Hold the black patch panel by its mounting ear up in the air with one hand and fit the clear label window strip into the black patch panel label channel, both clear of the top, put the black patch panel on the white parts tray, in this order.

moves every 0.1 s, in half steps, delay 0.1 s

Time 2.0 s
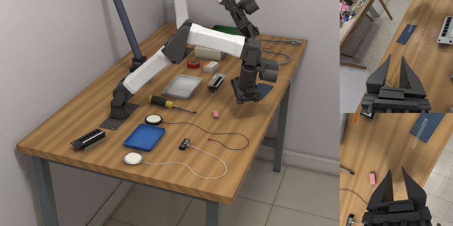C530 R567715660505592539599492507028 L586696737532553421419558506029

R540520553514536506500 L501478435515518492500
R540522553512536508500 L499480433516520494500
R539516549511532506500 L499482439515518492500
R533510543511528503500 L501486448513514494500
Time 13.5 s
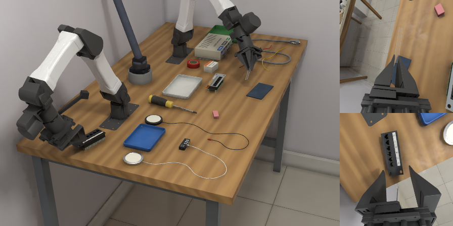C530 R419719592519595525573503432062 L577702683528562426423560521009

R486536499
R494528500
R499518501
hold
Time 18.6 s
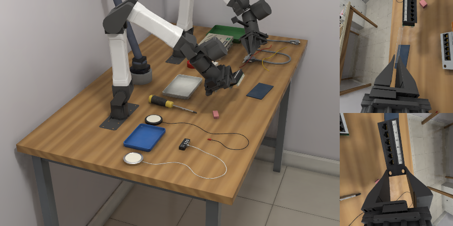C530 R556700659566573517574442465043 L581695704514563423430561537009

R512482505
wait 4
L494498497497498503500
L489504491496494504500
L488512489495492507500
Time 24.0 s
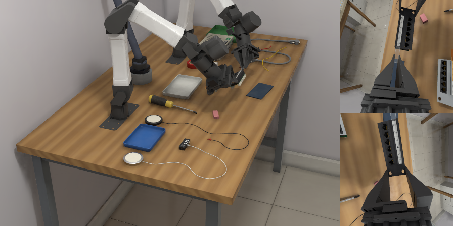C530 R557700658566574516574442465043 L571701684515561422422555528010

hold
L503500492
hold
hold
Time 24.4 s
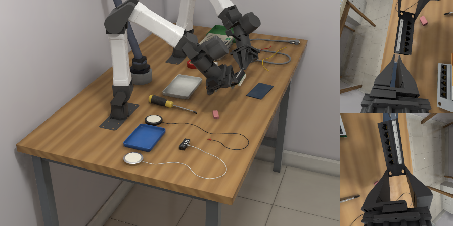C530 R557700658566574516574442465043 L570701682515561422422555528010

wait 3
L504500496500498500510
L504500496500498500509
hold
hold
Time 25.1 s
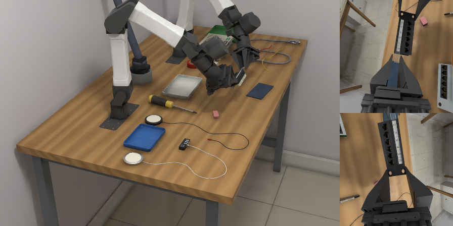C530 R557700658566574516574442465043 L571701682515561422421555528019

L506500503503496497500
L508498517506494497500
L504494529507494496500
L504490534509494495500
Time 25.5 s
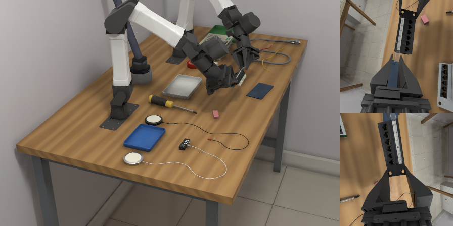C530 R557700658566574516574442465043 L572701683517563424421555528019

L506492530507494496500
L505496517
hold
hold
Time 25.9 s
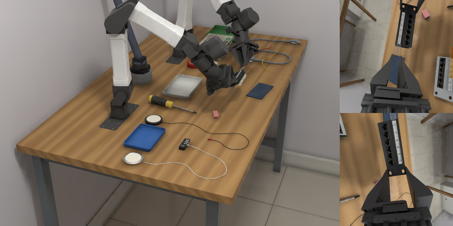C530 R557700658566574516574442465043 L572699688521565427422556527019

L500502506503500500482
hold
hold
hold
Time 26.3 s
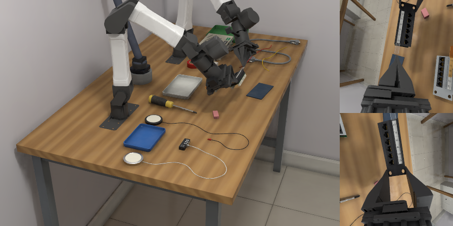C530 R557700658566574516574442465043 L572700688520566427421555528000

L501498499
L499496490
L501496489
hold
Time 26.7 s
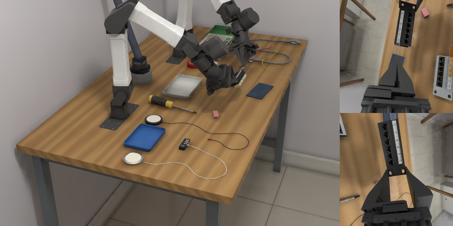C530 R557700658566574516574442465043 L572699687520566427422555528000

hold
hold
hold
hold
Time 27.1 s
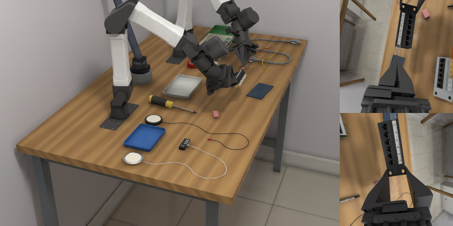C530 R557700658566574516574442465043 L572699687521565427422556528000

hold
hold
L498502491
L495500486
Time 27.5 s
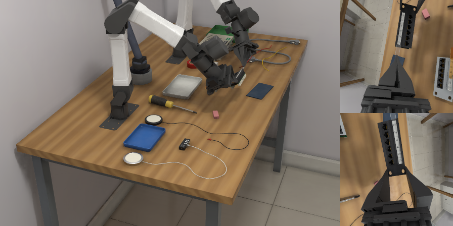C530 R557700658566574516573442465043 L571699686521566427422556528000

L494498481
L494498481499500499500
L495500483
L498500486
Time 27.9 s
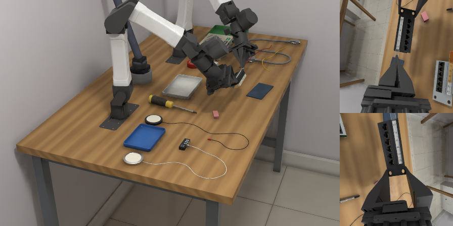C530 R557700658566574516573442465043 L570699683520565427422556528000

L501500489500498500500
hold
hold
hold
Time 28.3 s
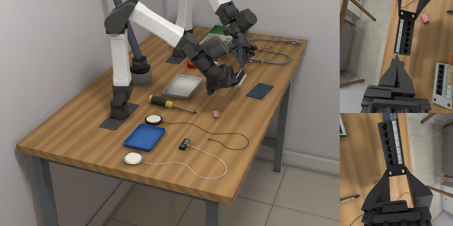C530 R557700658566574516573442465043 L569699682521565427422556528000

hold
hold
hold
L502502493
L500504492
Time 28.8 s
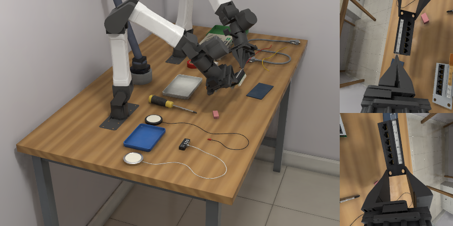C530 R557700658566574516573442465043 L569699682521565427422556528000

L499502487
L501500486
L498502486
L499502487
